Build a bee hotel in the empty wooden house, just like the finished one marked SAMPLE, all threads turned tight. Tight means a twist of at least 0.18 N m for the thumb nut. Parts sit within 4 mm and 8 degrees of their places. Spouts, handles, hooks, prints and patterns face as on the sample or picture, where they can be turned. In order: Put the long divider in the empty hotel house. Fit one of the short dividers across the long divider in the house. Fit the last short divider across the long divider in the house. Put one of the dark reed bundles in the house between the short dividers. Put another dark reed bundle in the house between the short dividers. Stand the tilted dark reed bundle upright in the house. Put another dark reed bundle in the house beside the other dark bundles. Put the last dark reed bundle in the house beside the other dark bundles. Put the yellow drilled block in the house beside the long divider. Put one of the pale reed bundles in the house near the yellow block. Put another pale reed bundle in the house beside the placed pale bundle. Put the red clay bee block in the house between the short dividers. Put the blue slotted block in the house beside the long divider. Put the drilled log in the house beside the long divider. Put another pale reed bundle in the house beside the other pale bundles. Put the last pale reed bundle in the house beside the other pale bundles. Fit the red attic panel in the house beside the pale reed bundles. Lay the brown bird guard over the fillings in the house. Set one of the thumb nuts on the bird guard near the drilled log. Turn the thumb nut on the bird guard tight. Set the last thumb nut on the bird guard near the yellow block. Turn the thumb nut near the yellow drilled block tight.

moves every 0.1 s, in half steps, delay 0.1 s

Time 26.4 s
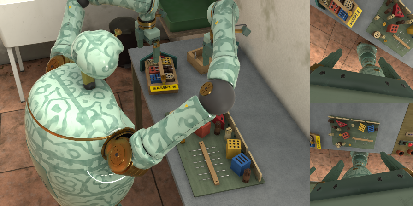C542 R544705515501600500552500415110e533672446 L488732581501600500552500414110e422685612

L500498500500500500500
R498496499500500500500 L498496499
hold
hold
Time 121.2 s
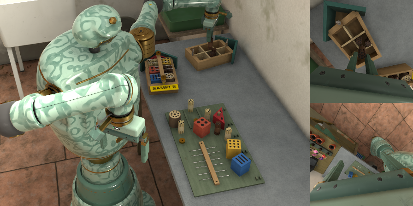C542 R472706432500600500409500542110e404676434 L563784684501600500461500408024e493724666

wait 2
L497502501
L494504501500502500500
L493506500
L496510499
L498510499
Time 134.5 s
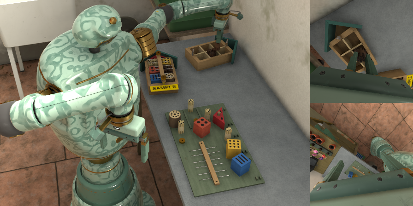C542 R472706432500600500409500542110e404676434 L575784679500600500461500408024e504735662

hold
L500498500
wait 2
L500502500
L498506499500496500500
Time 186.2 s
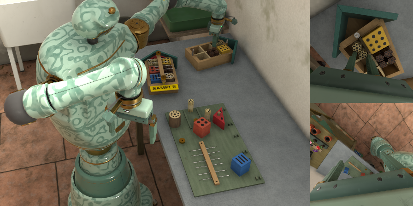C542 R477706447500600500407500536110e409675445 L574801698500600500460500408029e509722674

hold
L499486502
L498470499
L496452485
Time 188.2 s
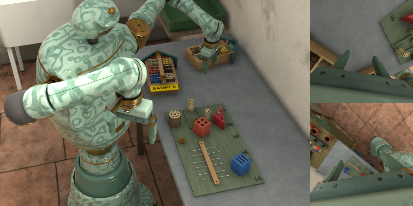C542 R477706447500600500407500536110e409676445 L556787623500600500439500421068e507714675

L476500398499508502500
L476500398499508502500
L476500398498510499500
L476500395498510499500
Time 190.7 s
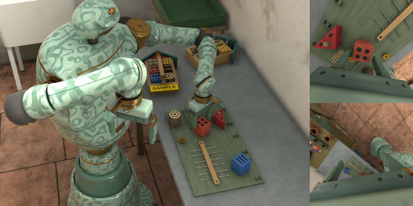C542 R477706447500600500407500536110e409676445 L540802554500600500423500436068e547744627

L500502500
hold
L499498502500500500477
hold
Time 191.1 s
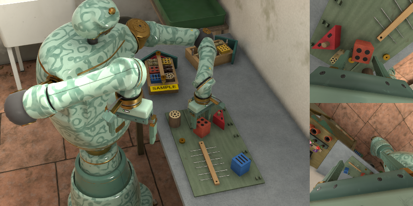C542 R477706447500600500407500536110e409676445 L540803554500600500423500436068e546745627

hold
hold
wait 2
L500486500
L500472500
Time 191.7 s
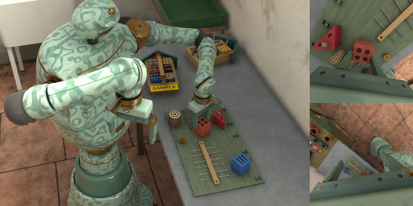C542 R477706447500600500407500536110e409676445 L540803554500600500423500436051e546745627

L500450500
L498432499
L500422500
L501418506500500500500
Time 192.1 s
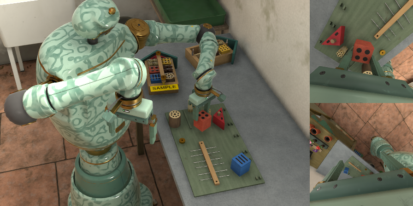C542 R477706447500600500407500536110e409676445 L540791554500600500423500436051e548740627

L505420529
L507428558500502500500
L511450581500506500500
L513474597502506501500
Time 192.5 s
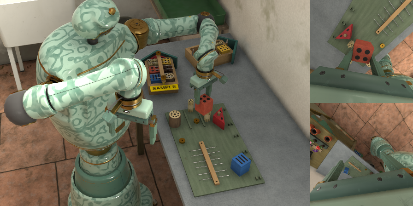C542 R477706447500600500407500536110e409676445 L541774563500600499422500437051e547729633

L515490604502506501500
L514498605502508501500
L514500605500508500500
L514500605501506498500
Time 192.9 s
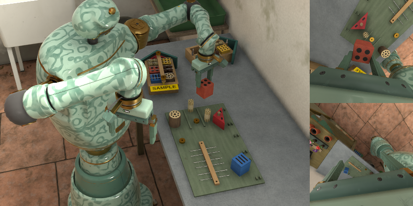C542 R477706447500600500407500536110e409676445 L545772585500600499419499442051e535725654

L514500605503506499500
L514500605502506501500
L515500604500506500500
L514498603501506498500
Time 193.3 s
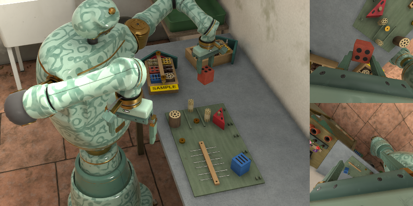C542 R477706447500600500407500536110e409676445 L548773608500600499416499445051e515719671

L514498603503506499500e426490532
L515498604502506501500e433498525
L515498604500506500500e439502520
L514498603501506498500e448502514
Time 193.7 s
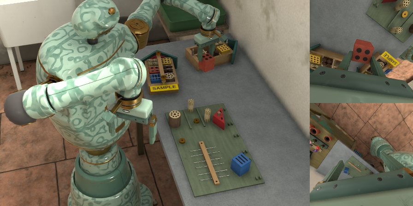C542 R477706447500600500407500536110e409676445 L552772631500600499414499449051e499716678

L514500603501506498500e457506510
L514500603500506500500e467508507
L515498601502506501500e475512505
L515498604503506499500e483514503
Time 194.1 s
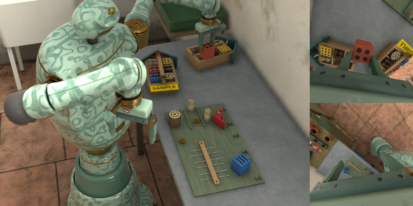C542 R477706447500600500407500536110e409676445 L555773654500600499412499453051e488718681

L516498602501506498500e489512502
L516498602501506498500e497514501
L516502602503508499500e510516499
L516506599503508499500e516518498
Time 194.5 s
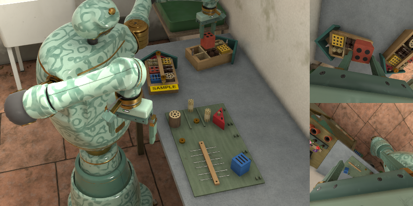C542 R477706447500600500407500536110e409676445 L559773677500600499409500458051e486721682

L514514588503506499500e518518498
L512524573503506499500e519518496
L511534553e519520496
L507542533
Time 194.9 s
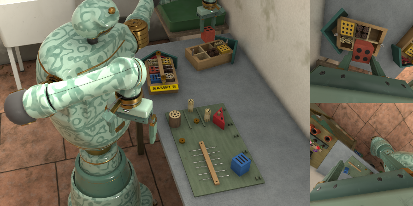C542 R477706447500600500407500536110e409676445 L561777695500600500408500462051e489725681

L506538516
L504528505
L500514500
hold
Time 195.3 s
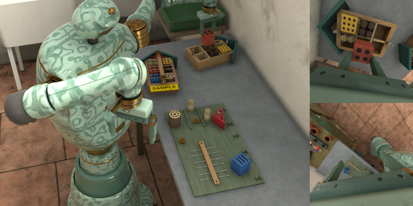C542 R477706447500600500407500536110e409676445 L562785699500600500408500462051e491728681

hold
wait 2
L501500498498500499500
L499506497
L499510497
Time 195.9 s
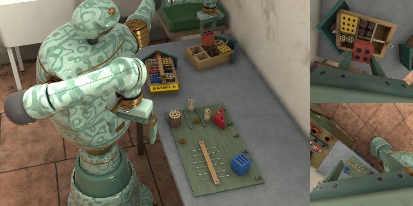C542 R477706447500600500407500536110e409676445 L562785698501600500408501462051e491728681

L498510499
L500508500
L500508500
L500508500
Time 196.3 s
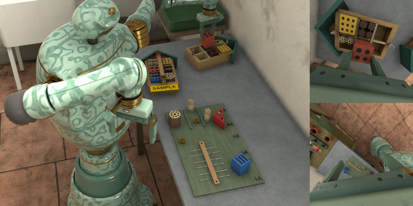C542 R477706447500600500407500536110e409676445 L562788698501600500408501462051e491729680

L497510501
L498510499
L500508500
L500508500
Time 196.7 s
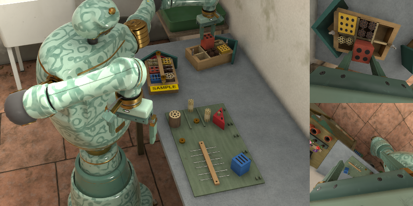C542 R477706447500600500407500536110e409676445 L562790698501600500408501462051e491730680

L498510499
L500510500
L500508500
L500508500
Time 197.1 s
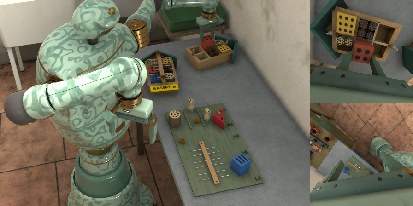C542 R477706447500600500407500536110e409676445 L562792698501600500408501462051e491730680

L500510500
L500510500
L498508499
L497508501
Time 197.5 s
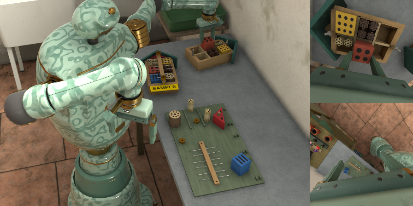C542 R477706447500600500407500536110e409676445 L562795698501600500408501462051e492731680

L498510499
L500510500
L500508500
L500508500e502512497
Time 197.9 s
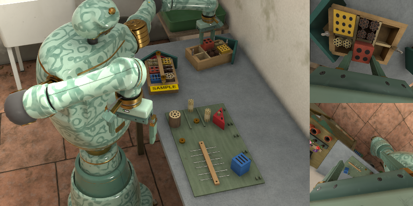C542 R477706447500600500407500536110e409676445 L562797698501600500408501462051e492731680

L500508500e501510498
L498510499
L498510499
L500510500
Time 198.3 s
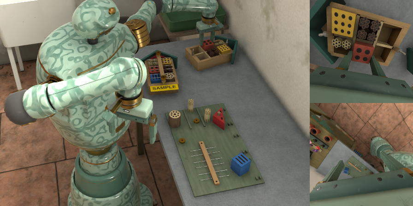C542 R477705447500600500407500536110e409676445 L562799698501600500408501462051e492733680

L500508500
L498508499
L498508499
L500506500
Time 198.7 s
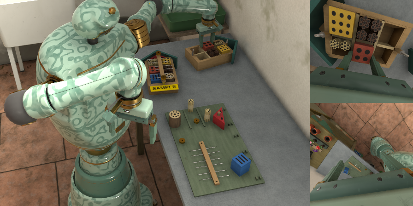C542 R477706447500600500407500536110e409676445 L562802698501600500408501462051e492734680

L500498500
hold
hold
hold
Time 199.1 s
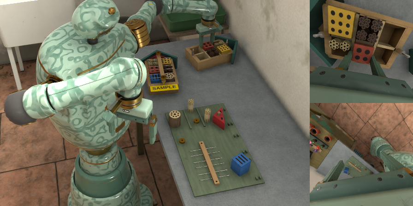C542 R477706447500600500407500536110e409676445 L562802698501600500408501462051e492734680

hold
hold
L500500500500500500510
L500500500499500502506
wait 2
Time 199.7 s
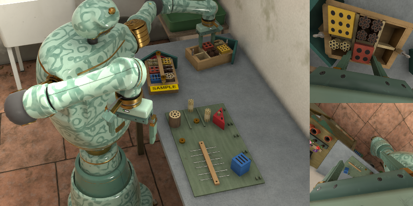C542 R477706447500600500407500536110e409676445 L562802698500600500408500462057e493733680

hold
hold
L499486502
L498470499
L499450490
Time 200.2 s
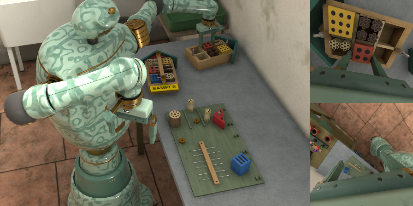C542 R477706447500600500407500536110e409676445 L562801698500600499408500462057e493733680

L502436475501500498511
L504444443500498500500
L505462412e496484502
L506480396500498500500e497492501
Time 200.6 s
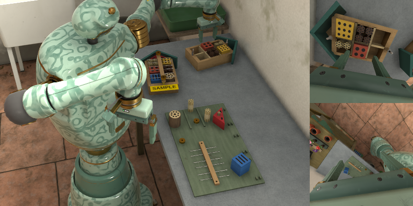C542 R477706447500600500407500536110e409676445 L562789691501600500408501461068e490728681

L506492393498496499500e506492499
L506498393497496501500e517490497
L507500392499496502500e528488494
L507500392e537490491
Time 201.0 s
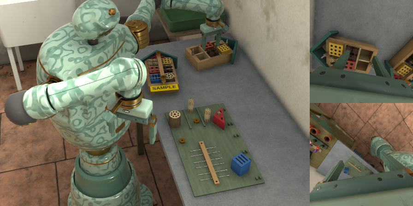C542 R477706447500600500407500536110e409676445 L564787669501600500409501459068e492726680

L507500392497498501500e541492489
L507498392497496501500e549494484
L507498392e554496480
L506500393500498500500
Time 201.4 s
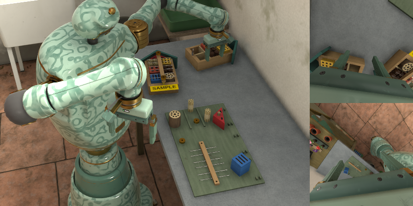C542 R477706447500600500407500536110e409676445 L565787645500600500410500457068e501724678

L506498393500498500500
L506498393498496499500
L506498393
L507500395497498501500
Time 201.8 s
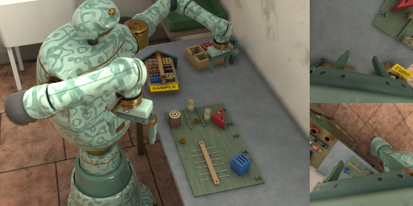C542 R477706447500600500407500536110e409676445 L566786621501600500411500455068e514723672

L507500395499498502500
L506498393500496500500
L506498393e567496434
L507498395498498499500e562494428
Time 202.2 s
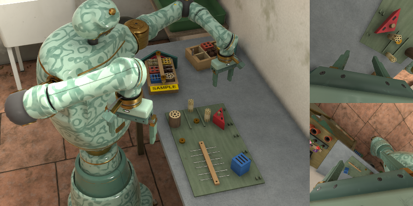C542 R477706447500600500407500536110e409676445 L568786597500600500412500453068e530725659

L507496395498496499500
L505500395
L506498396500498500500
L507498395498498499500
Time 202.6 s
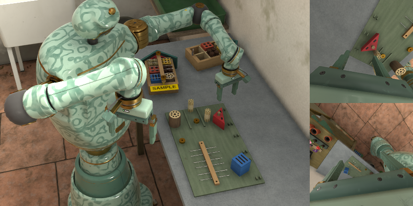C542 R477706447500600500407500536110e409676445 L569786574500600499413500451068e543724642

L507498395498496499500
L507500395
L506498393498498499500
L505498395498498499500
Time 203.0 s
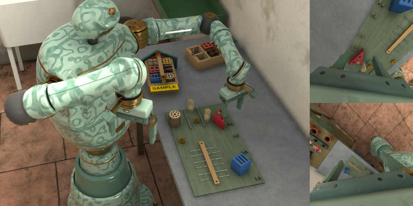C542 R477706447500600500407500536110e409676445 L571786550500600500414500449068e551724620

L507498395498496499500
L509500396
L507500395498498499500
L507504399498496499500
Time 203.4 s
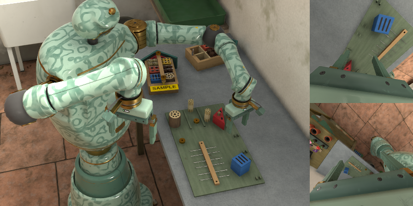C542 R477706447500600500407500536110e409676445 L572786527500600499415499447068e553725597

L507510406
L506520422498498499500
L506528444
L504532469
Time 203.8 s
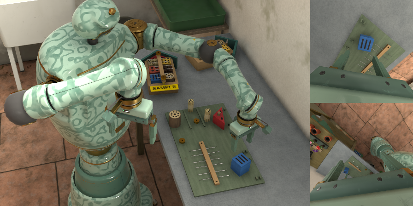C542 R477706447500600500407500536110e409676445 L573788506499600499417499445068e547728574

L502528489
L503518499
hold
hold
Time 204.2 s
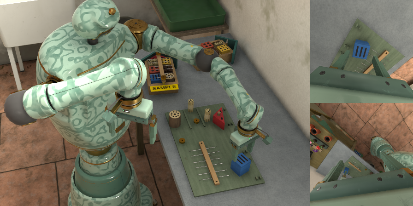C542 R477706447500600500407500536110e409676445 L573794501499600499417499445068e544731568

hold
hold
L502508501
L502518501
L500526500
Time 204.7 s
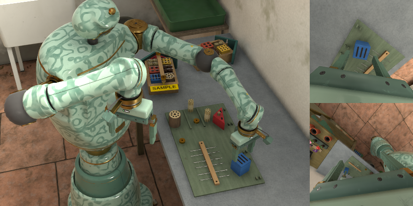C542 R477706447500600500407500536110e409676445 L574795501500600499417499445068e544732568

L500530500
L500526500
L499520502
L497510501
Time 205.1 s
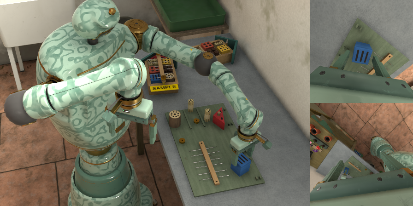C542 R477706447500600500407500536110e409676445 L574801501500600499417499445068e542735567

hold
hold
L500500500501500498477
hold
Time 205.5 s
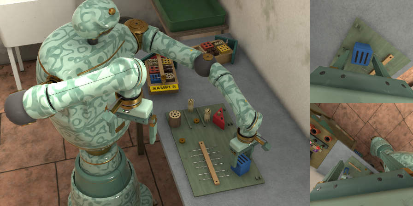C542 R477706447500600500407500536110e409676445 L574803501500600499417499445068e542736567

hold
hold
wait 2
L499486502
L499470502
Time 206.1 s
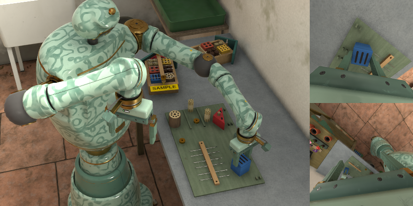C542 R477706447500600500407500536110e409676445 L574803501500600499417500445051e542736566

L500448500
L500432500
L499422502e507454507
L497420508501498503500e507452512
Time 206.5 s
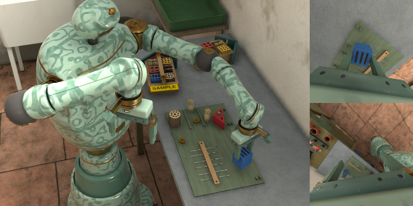C542 R477706447500600500407500536110e409676445 L574790501500600499417500445051e544731568

L495420530501496503500e518454538
L492428555500492500500e529456569
L489450582500484500500
L485474598502478501500
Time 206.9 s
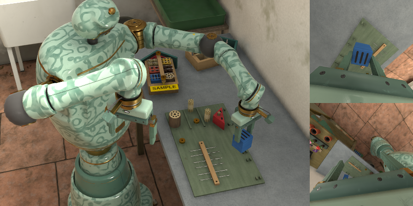C542 R477706447500600500407500536110e409676445 L573774510501600499419500441051e548720577

L484490604501476503500
L484498604501476503500
L484500604502478501500
L485502605502478501500
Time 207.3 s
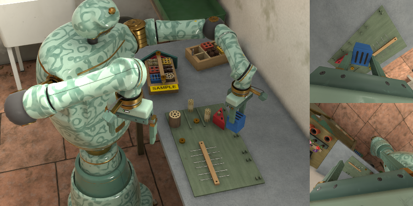C542 R477706447500600500407500536110e409676445 L570772532501600499431499428051e553716601

L485500605501478503500
L484500604501478503500
L484502604502478501500
L484500604502478501500
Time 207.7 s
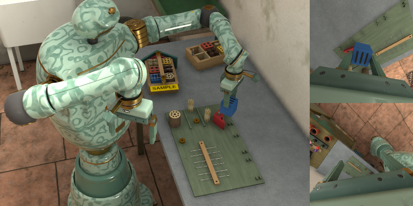C542 R477706447500600500407500536110e409676445 L567772555500600499444499417051e550716624

L484500604502478501500
L485502605502478501500
L485502605502478501500
L485500605502478501500
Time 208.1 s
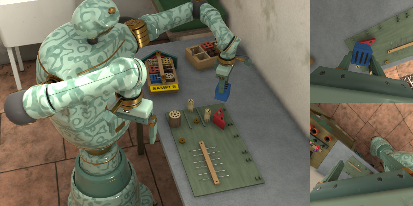C542 R477706447500600500407500536110e409676445 L564772578500600499458499409051e541718645

L485500603500478500500
L485500603500478500500
L485500605502478501500
L485500605502478501500
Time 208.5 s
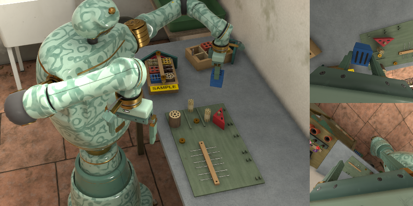C542 R477706447500600500407500536110e409676445 L561772600501600499474499404051e527722662

L485500605502478501500e419528550
L484500604502478501500e420528545
L484502604502478501500e424524536
L485500605502478501500e424518531
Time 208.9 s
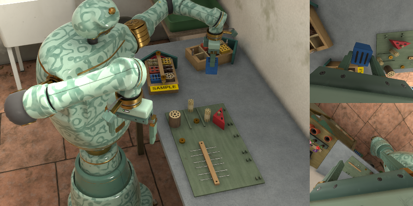C542 R477706447500600500407500536110e409676445 L557772623500600499490499401051e509728674

L487500604500478500500e427520524
L485500605501478498500e433514518
L485500605503478499500e435514515
L485500605502478501500e446512510
